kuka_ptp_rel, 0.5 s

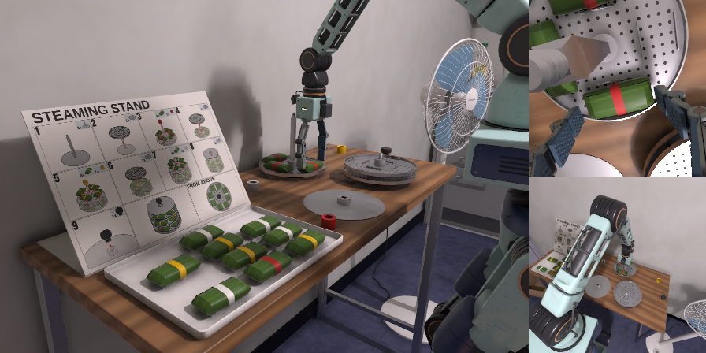R joints 15 48 2 96 -2 37 -7, 540 -123 55, 0 0 -100, -10 -99 0, 96. Torso joints 403. Base. Camera 11 917 379, 53 -79 -31, -83 -56 1

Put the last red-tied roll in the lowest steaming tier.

PTP_REL {A1 -10.03, A2 -6.66, A3 -0.56, A4 10.79, A5 0.90, A6 -4.30, A7 9.51}
